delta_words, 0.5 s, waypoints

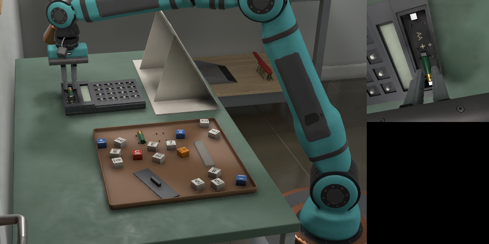R -320 744 1647, 0 100 -1, -97 0 -24, 14. Base. Camera 791, 1 46 89, 100 -2 0

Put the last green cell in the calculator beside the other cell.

R right 10 up 25 near 6 tipaway 0 open 9
